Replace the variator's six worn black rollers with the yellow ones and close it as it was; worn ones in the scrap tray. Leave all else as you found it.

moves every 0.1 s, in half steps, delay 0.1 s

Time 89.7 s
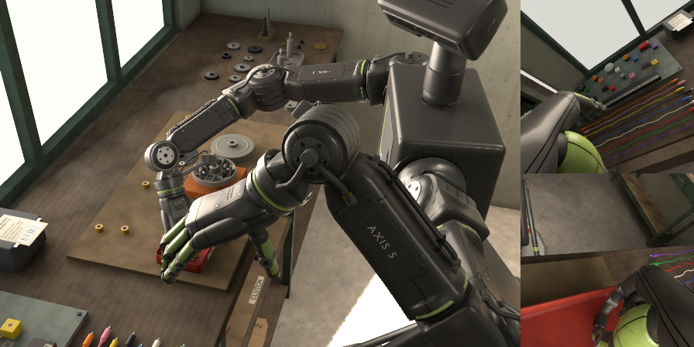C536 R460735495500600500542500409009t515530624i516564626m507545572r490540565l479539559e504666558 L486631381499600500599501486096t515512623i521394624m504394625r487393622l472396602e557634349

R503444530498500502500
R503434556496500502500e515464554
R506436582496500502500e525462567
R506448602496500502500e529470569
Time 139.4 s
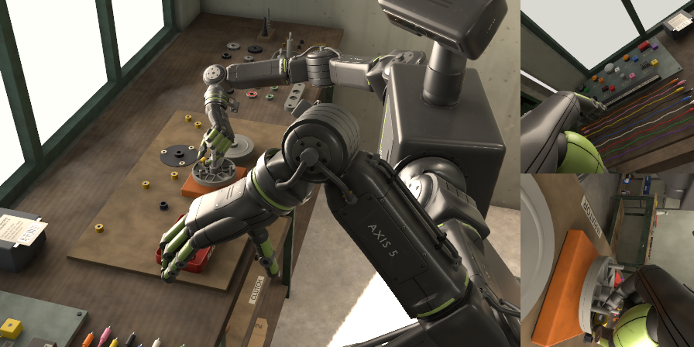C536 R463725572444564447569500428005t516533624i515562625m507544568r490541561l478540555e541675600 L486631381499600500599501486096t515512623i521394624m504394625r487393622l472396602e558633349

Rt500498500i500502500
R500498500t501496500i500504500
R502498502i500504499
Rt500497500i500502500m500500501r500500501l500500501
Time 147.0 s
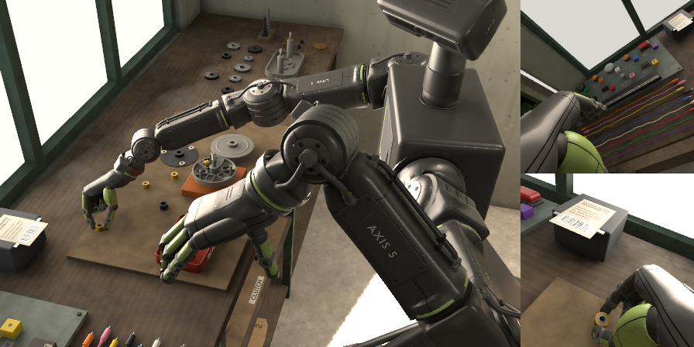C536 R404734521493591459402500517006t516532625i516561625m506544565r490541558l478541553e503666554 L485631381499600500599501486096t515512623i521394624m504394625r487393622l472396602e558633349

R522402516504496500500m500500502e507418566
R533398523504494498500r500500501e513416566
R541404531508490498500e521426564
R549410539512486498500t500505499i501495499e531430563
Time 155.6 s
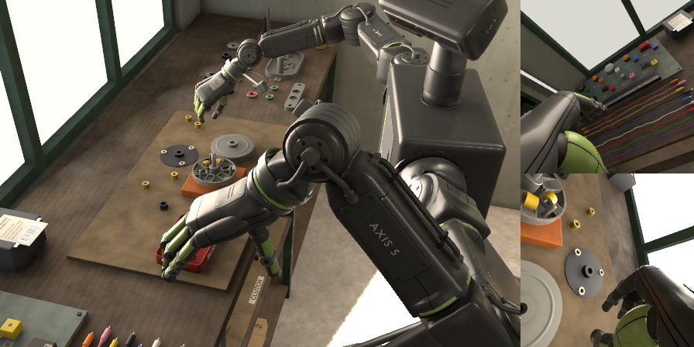C536 R463720617485596524413499450013t515527624i515567626m506543574r490541566l479539560e561651613 L486631381499600500599501486096t515512623i521394624m504394625r487393622l472396602e558633349

R480516574450570487500
R481520568448570495500
R485526558450568501500
R487530550454564507500
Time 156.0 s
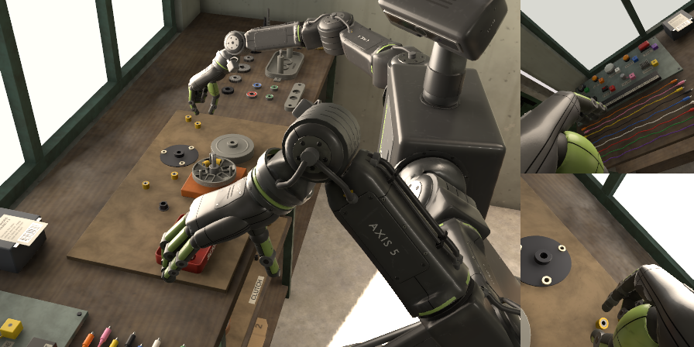C536 R458724632499599488400499501013t515527624i515567626m506543574r490541566l479539560e548656608 L486631381499600500599501486096t515512623i521394624m504394625r487393622l472396602e558633349

R491528536464552509500
R496522522476536509500
R500510512488520504500
R502502506
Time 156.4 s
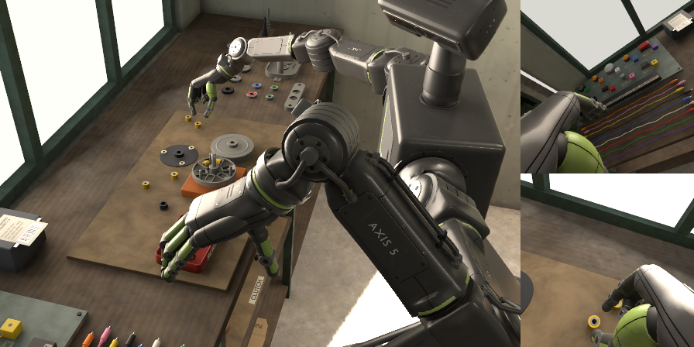C536 R455730639484591463408500539013t515527624i515567626m506543574r490541566l479539560e542665604 L486631381499600500599501486096t515512623i521394624m504394625r487393622l472396602e558633349

hold
hold
hold
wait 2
R502496498
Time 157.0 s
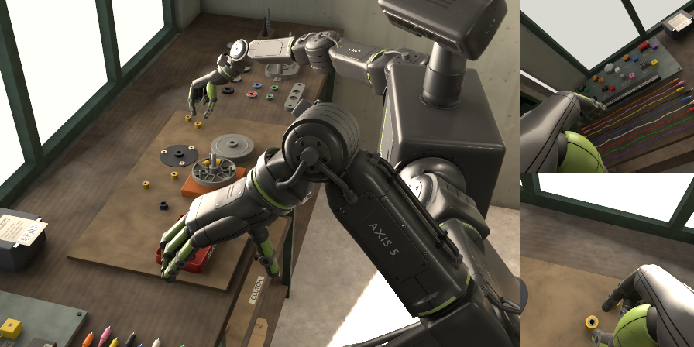C536 R455731639483591462409501542013t515527624i515567626m506543574r490541566l479539560e542666604 L486631381499600500599501486096t515512623i521394624m504394625r487393622l472396602e558633349

hold
hold
R500506498
R498516496
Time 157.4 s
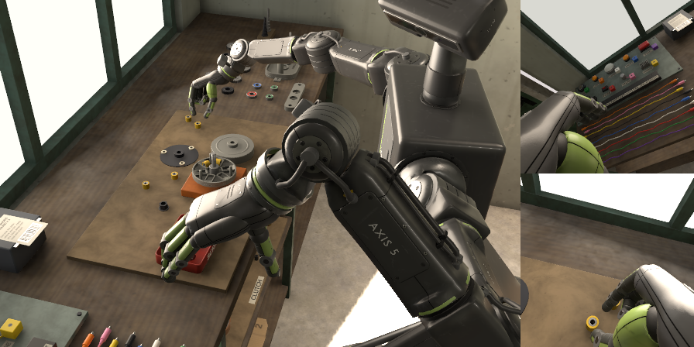C536 R455731639483591462409501542013t515527624i515567626m506543574r490541566l479539560e542665604 L486631381499600500599501486096t515512623i521394624m504394625r487393622l472396602e558633349

R496526492
R494530490500500502500
R496524492
R498512494
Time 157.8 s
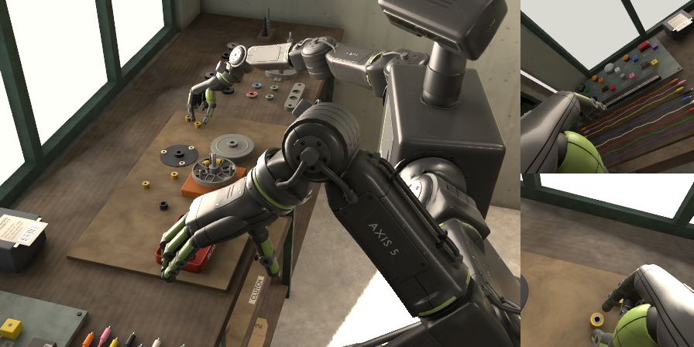C536 R454736638483591462409500542013t515527624i515567626m506543574r490541566l479539560e539669601 L486631381499600500599501486096t515512623i521394624m504394625r487393622l472396602e558633349

R500504496
hold
Rt500505500i500494500
hold
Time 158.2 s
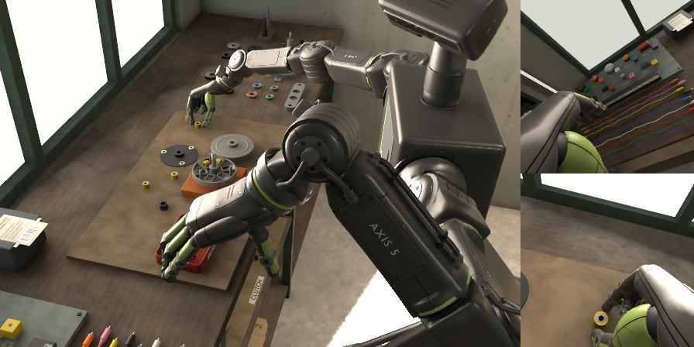C536 R454738637482591462409500542013t515527624i515567626m506543574r490541566l479539560e538671600 L486631381499600500599501486096t515512623i521394624m504394625r487393622l472396602e558633349

hold
Rt500504499i501494498
Rt500507498i501490497m500500497r500500497l500500497
Rl501500497
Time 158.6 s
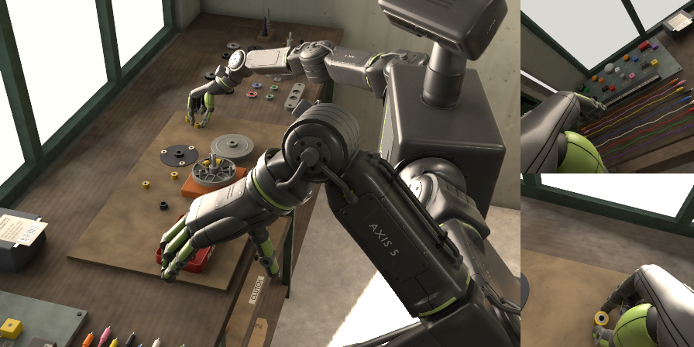C536 R454738637482591462409500542006t515532624i515562626m506543574r490541566l479539560e538671600 L486631381499600500599501486096t515512623i521394624m504394625r487393622l472396602e558633349

Ri501493498m500500497r500500497
Rm500500497r500500497l501501498
Rm500500497l500500498
R502498500m500500497r500500497l500500498
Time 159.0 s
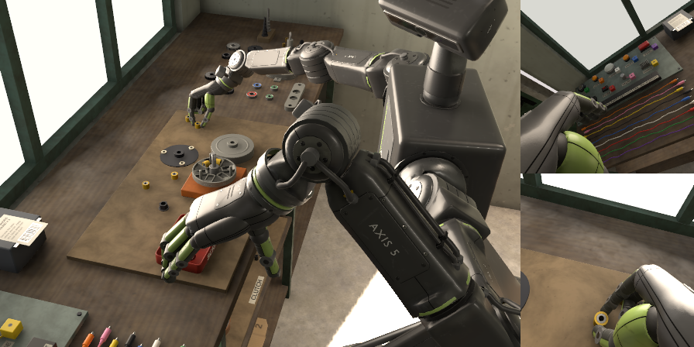C536 R454738637482591462409500542005t515532624i516561625m506543570r490541562l479540556e538671600 L486631381499600500599501486096t515512623i521394624m504394625r487393622l472396602e558633349

R502492500m500500497r500500497l500500498
R502480498t500505499i501494499m500500497r500501498l500501498
R504454492t500504499i500496499m500501498
R510430482500500500500m500501500r499501500
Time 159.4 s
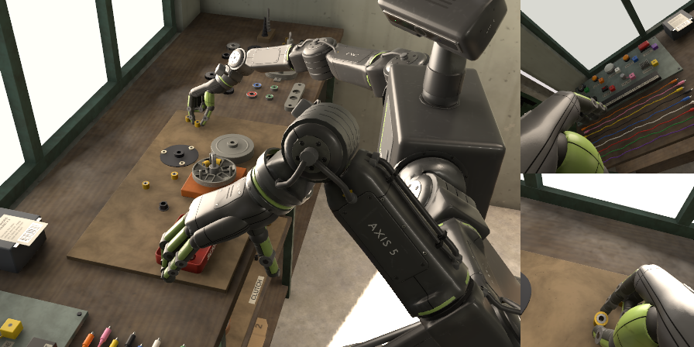C536 R454736637483591462409500542005t515532624i516561626m506544566r490541559l479540553e540669602 L486631381499600500599501486096t515512623i521394624m504394625r487393622l472396602e558633349

R517420466t501504499m500500501r499500501l500500501
R525422449502500500500m500500502
R531430431504498498500
R534440413504496496500t501505499r500500501
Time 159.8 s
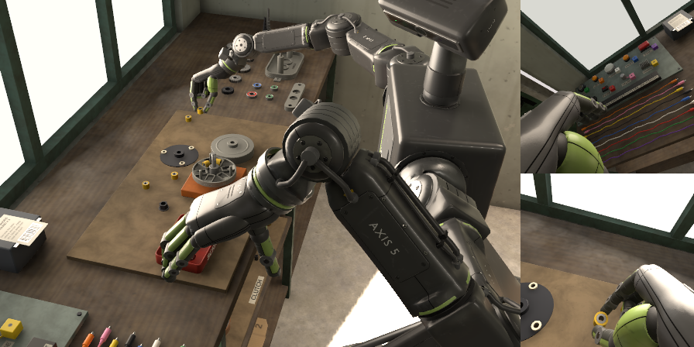C536 R458719629483592464409500542006t515532624i515561626m506544567r490541559l478541554e555656611 L486631381499600500599501486096t515512623i521394624m504394625r487393622l472396602e558633349

R538454403508492496500t500506498i501494498
R540464399514490494500t500507498m500500499r500501499
R538474399520488492500i501493498l501500499
R536482401524486489500m500500498r500501498
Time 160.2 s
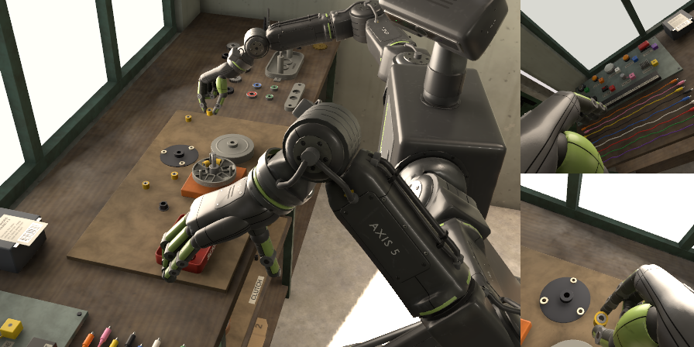C536 R466710608488595471407499537005t515532624i516561625m506544567r490541560l478540554e569649614 L486631381499600500599501486096t515512623i521394624m504394625r487393622l472396602e558633349

R532490409528482489500l500501498
R526494417532482489500m500500498
R522498428532482491500
R521500438532482493500
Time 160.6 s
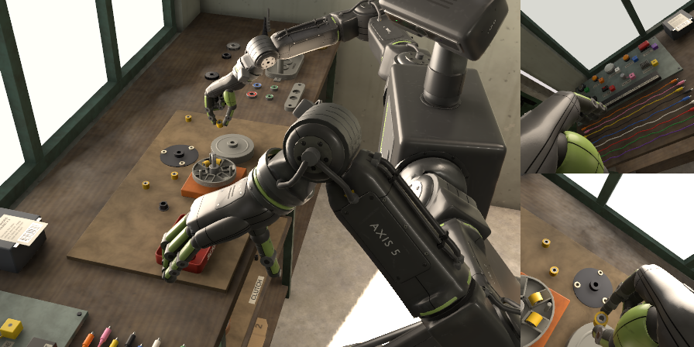C536 R473708590498600492403500525005t515532624i515561625m506544565r490542558l478541552e570648614 L486631381499600500599501486096t515512623i521394624m504394625r487393622l472396602e558633349

R519504444534480493500
R517508450534482493500
R515510454534482495500
R515510458534482497500
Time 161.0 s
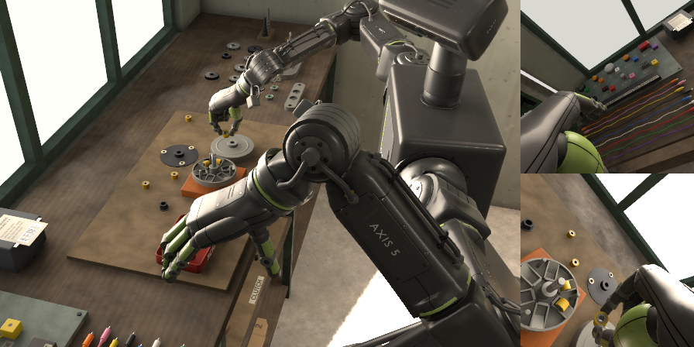C536 R477710579501598518401499512005t515532624i515561625m506544565r490542558l478541552e563648613 L486631381499600500599501486096t515512623i521394624m504394625r487393622l472396602e558633349

R513512462534482497500t501506499i501494499r500500499
R511512466534482497500i501494498e450496485
R509514468534482499500t501504499i501496499m500500501r500500501l501500501e448500483
R509516472532482501500t500504499m500500502l501499501e450506479
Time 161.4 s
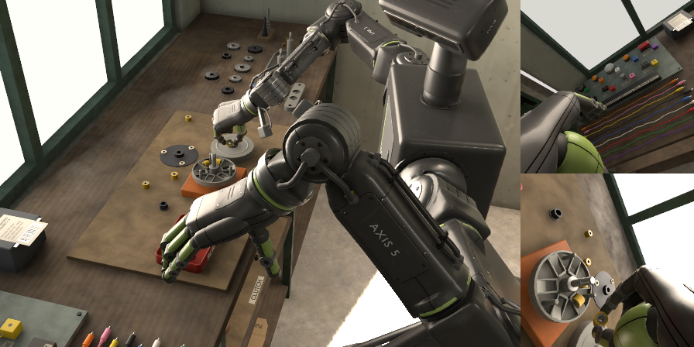C536 R480712572499590543400499498005t516532624i516561625m506544564r490542557l478541552e553648610 L486631381499600500599501486096t515512623i521394624m504394625r487393622l472396602e558633349

R509520474532482503500r500500502l501499502e452510481
R508520478534482503500i500496499m500500502e452512477
R506522482534482503500e451518473
R504522488530484505500e460516477
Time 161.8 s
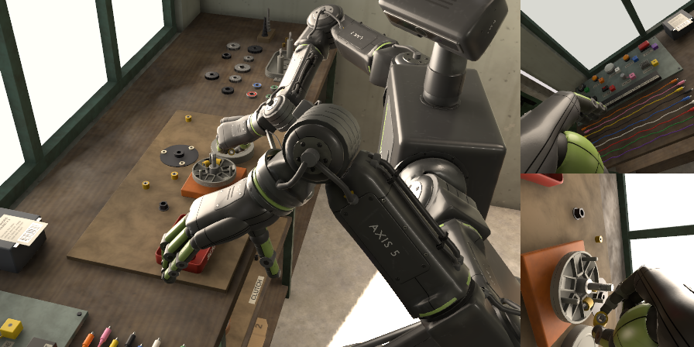C536 R481716567489576564401500484005t515532624i516561626m506544567r490542559l479540554e542649606 L486631381499600500599501486096t515512623i521394624m504394625r487393622l472396602e558633349

R504518492522488506500
R502512496516492504500
R502506498508496502500
hold
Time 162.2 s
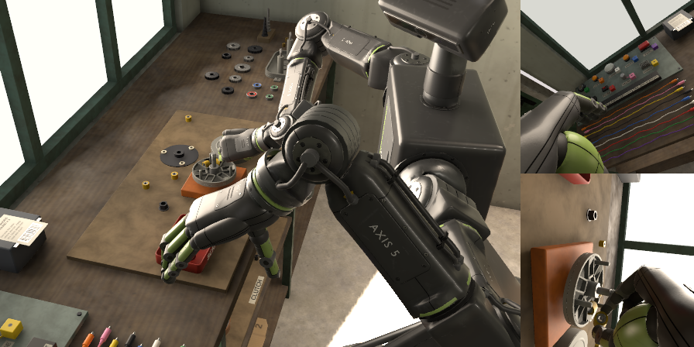C536 R481720565482565574403500476005t515532624i515561626m506544567r490542560l479540554e535653602 L486631381499600500599501486096t515512623i521394624m504394625r487393622l472396602e558633349

hold
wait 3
R500500504
hold
hold
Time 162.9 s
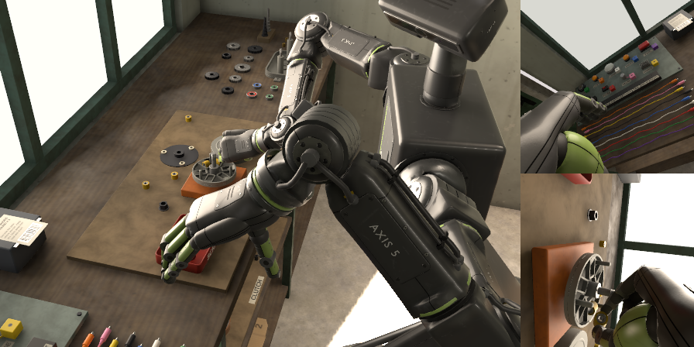C536 R481720565481565574403500476005t515532624i515561626m506544567r490542560l479540554e535653601 L486631381499600500599501486096t515512623i521394624m504394625r487393622l472396602e558633349

R502498502
hold
R500500500
R500504498502500500500
R498510496
R498518496502500502500
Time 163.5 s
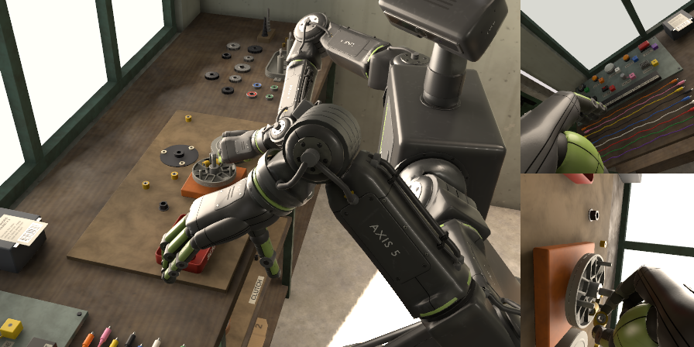C536 R480720565481564574403500476005t515532624i515561626m506544567r490542560l479540554e534653601 L486631381499600500599501486096t515512623i521394624m504394625r487393622l472396602e558633349

R498520496
R498518498
R500512500
R502506502
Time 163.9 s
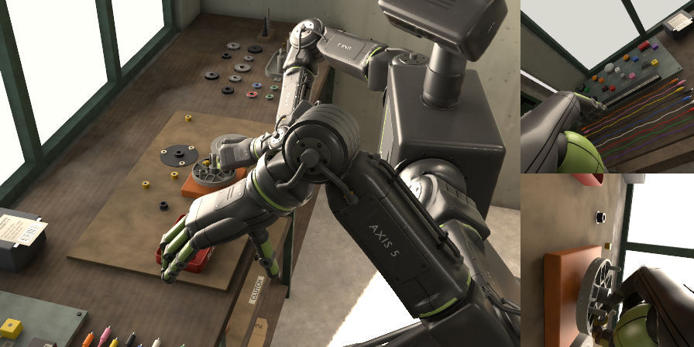C536 R480725564481564575403499476005t515532624i515561626m506544567r490542560l479540554e532656599 L486631381499600500599501486096t515512623i521394624m504394625r487393622l472396602e558633349

R500502504
R500502506
R500500508
R500498508
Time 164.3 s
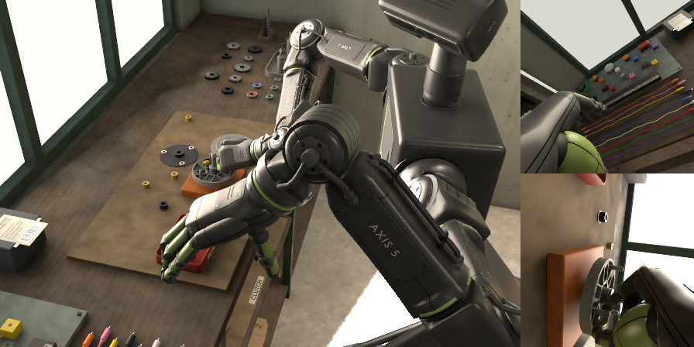C536 R479726565481564575403499476005t515532624i515561626m506544567r490542560l479540554e532657599 L486631381499600500599501486096t515512623i521394624m504394625r487393622l472396602e558633349

R500498508t500503499i500498499
Rt500501500i500499500
R504498504t500498500i500502500
Rt500496500i500504500
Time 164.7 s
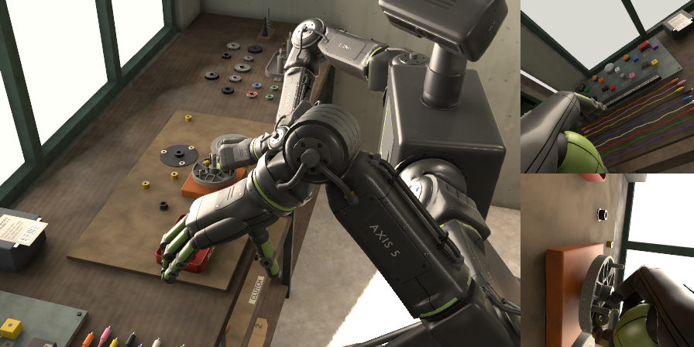C536 R479725566481564575403499476006t515532624i515562626m506544567r490542560l479540554e533657600 L486631381499600500599501486096t515512623i521394624m504394625r487393622l472396602e558633349

Rt500495500i500504500
Ri499504500m500500501r500500501
Rt500498500m500500502r500500502l500500502
Rm500500502
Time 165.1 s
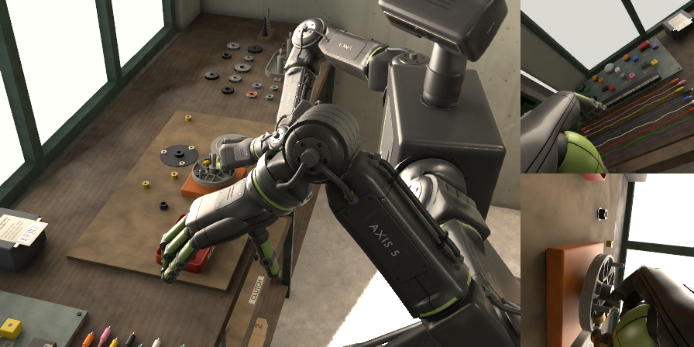C536 R480725566481564575403499476013t515527624i515566626m506544568r490542560l479540554e533657600 L486631381499600500599501486096t515512623i521394624m504394625r487393622l472396602e558633349

R500500500m500500502r500500502
Rm500500502l500500501
Ri500502500r500499501l500499501
R500498502r500499501
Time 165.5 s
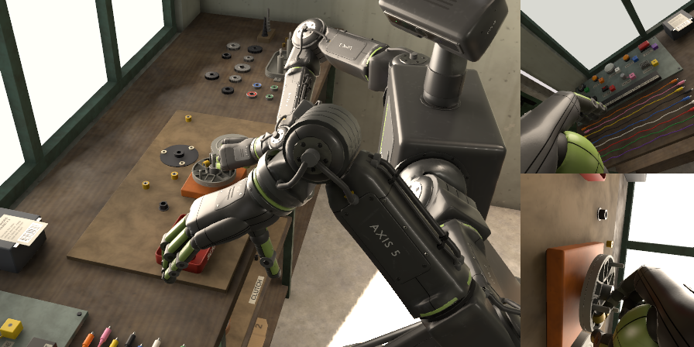C536 R480725566481564575403499476013t515527624i515566625m507544570r490542562l478540556e533657600 L486631381499600500599501486096t515512623i521394624m504394625r487393622l472396602e558633349

R502494502m500500501
R502486502
R506474502
R510466504i500499500m500500502r500500502l501500501e508476508
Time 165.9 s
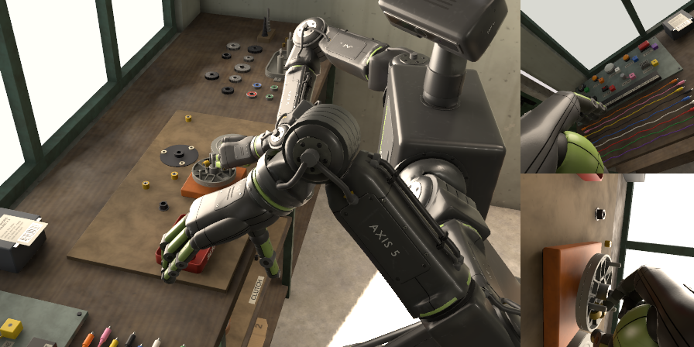C536 R480724566481564575403499476014t515527624i515568625m507544571r490541563l478539557e534656601 L486631381499600500599501486096t515512623i521394624m504394625r487393622l472396602e558633349

R510472504l501500502e508480508
R508482502
Rm500500502r500499501
R502498502r500499501l500500501
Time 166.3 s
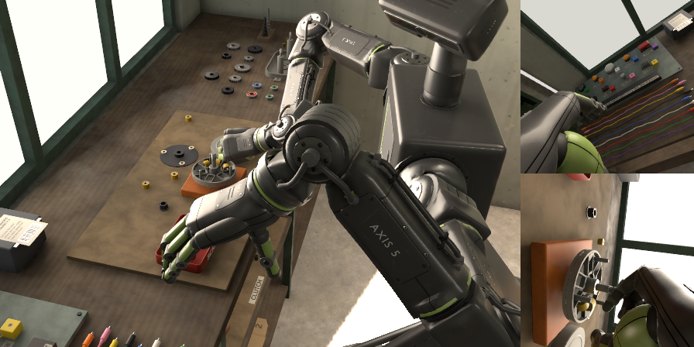C536 R482719566481564575403499476013t515527624i515567625m507544573r490541565l479539559e535653602 L486631381499600500599501486096t515512623i521394624m504394625r487393622l472396602e558633349

R500496504498502500500
R498494510494506498500t500501500i500499500
R489486530482516496500
R479478558468526497500
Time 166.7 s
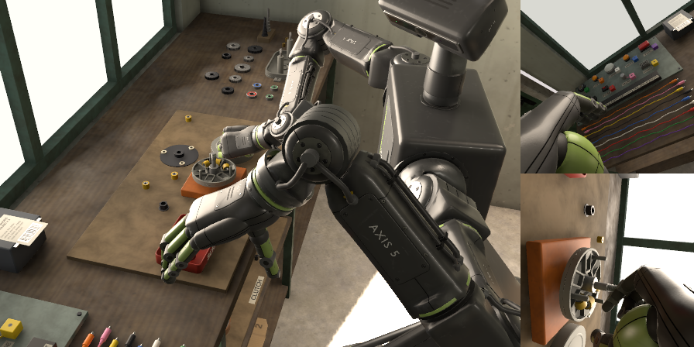C536 R481718568484567573402500479013t515527624i515567625m507544574r490540566l479539559e536652603 L486631381499600500599501486096t515512623i521394624m504394625r487393622l472396602e558633349

R470478589458536497500
R462480611452540499500t500499500
R457486623450540501500e569486525
R457492627452540505500e548490515
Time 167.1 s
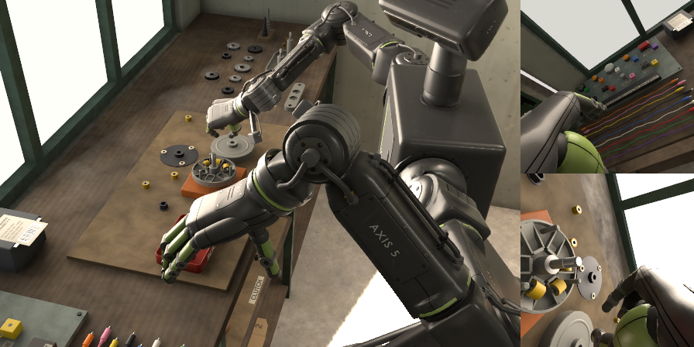C536 R474714587503587549400499507012t515528624i515566625m507544574r490540566l479539559e551649610 L486631381499600500599501486096t515512623i521394624m504394625r487393622l472396602e558633349

R457498627454540509500e532498509
R459504623456538513500e514502504
R459510623458538517500
R459516625458538519500
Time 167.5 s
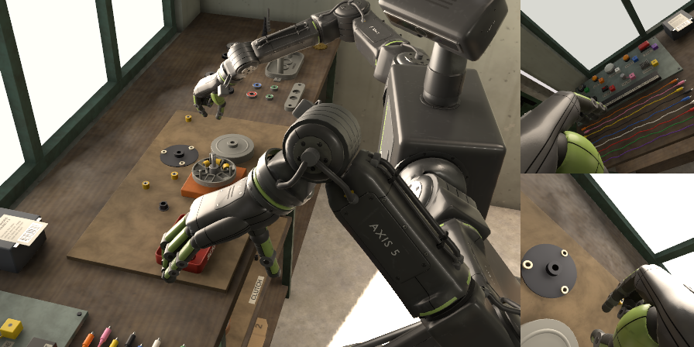C536 R464715613505599514407500536013t515527624i515566625m507544574r490540566l479539559e558647612 L486631381499600500599501486096t515512623i521394624m504394625r487393622l472396602e558633349

R461524621460538523500
R460534615461540525500
R462546599463540527500
R466556579469538529500
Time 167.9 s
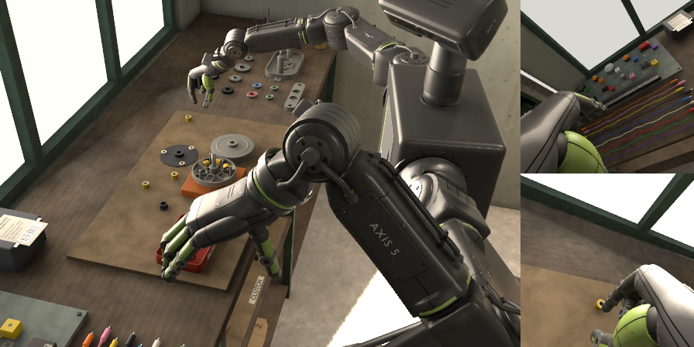C536 R455720638487598484422500562013t515527624i515566625m507544574r490540566l479539559e552652610 L486631381499600500599501486096t515512623i521394624m504394625r487393622l472396602e558633349

R475554553477530525500
R487544526486520516500
R494526506494508508500
R498508498498502502500
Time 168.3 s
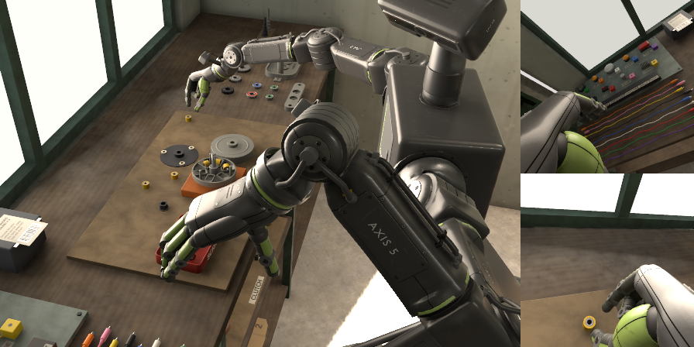C536 R449730648468591473435500576013t515527624i515566625m507544574r490540566l479539559e543664605 L486631381499600500599501486096t515512623i521394624m504394625r487393622l472396602e558633349

R500500496
R502500498
hold
R500504498
R498510496
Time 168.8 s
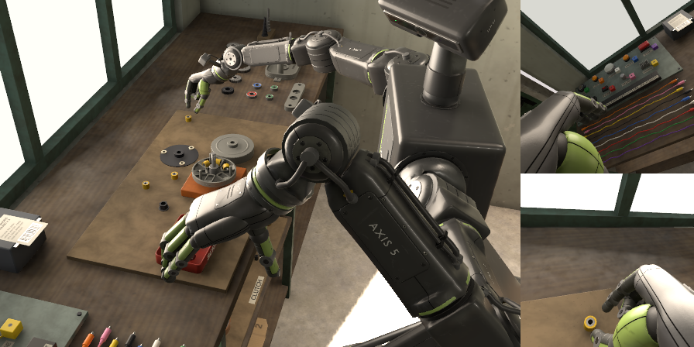C536 R449731648468591473436500577013t515527624i515566625m507544574r490540566l479539559e542665604 L486631381499600500599501486096t515512623i521394624m504394625r487393622l472396602e558633349

R496518494
R492524492
R492522492
R494520492
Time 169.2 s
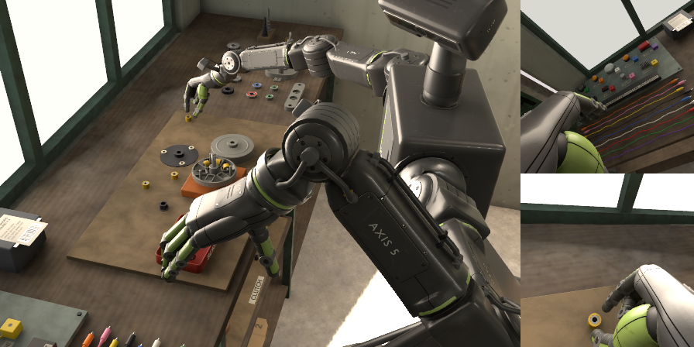C536 R448735647468591473436500577013t515527624i515566625m507544574r490540566l479539559e539668602 L486631381499600500599501486096t515512623i521394624m504394625r487393622l472396602e558633349

R496514496
R498508496
hold
Rt500501500
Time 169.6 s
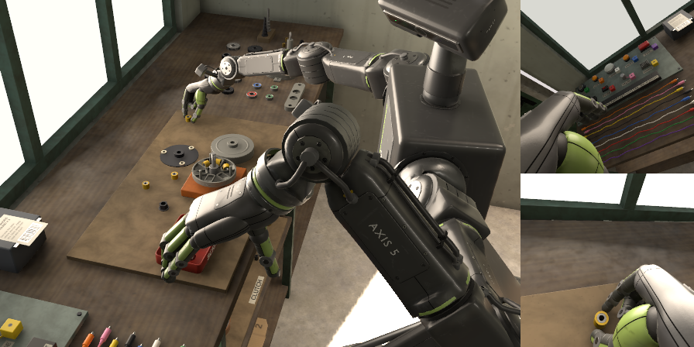C536 R447738646468591473436500577013t515527624i515566625m507544574r490540566l479539559e537671599 L486631381499600500599501486096t515512623i521394624m504394625r487393622l472396602e558633349

Rt500504500i500495500
hold
Rt500504500
Rt500501500
